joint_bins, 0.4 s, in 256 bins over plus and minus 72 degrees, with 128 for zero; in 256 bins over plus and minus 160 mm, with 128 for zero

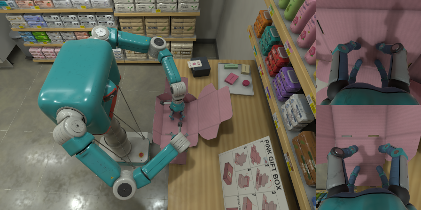R joints 41 39 -32 94 -109 90 -89, 473 -187 910, 1 39 -92, 68 -68 -28, 64, tips 0 -39 123, 39 0 123, 0 39 123, -39 0 123. L joints 74 21 -78 77 -99 70 -156, 465 -6 879, 0 -20 -98, -71 69 -14, 49, tips 0 31 122, 31 0 123, 0 -31 123, -31 0 122. Torso joints 493. Base. Camera 430 -581 1891, -7 54 -84, 100 6 -5

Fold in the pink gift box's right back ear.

128 128 128 128 128 128 128 131 128 128 128 128 128 128 128 128 128 128 128 128 128 128 128 127 128 128 128 60 128 122 126 119 128 125 128 137 125 136 128 126 128 128 128 128
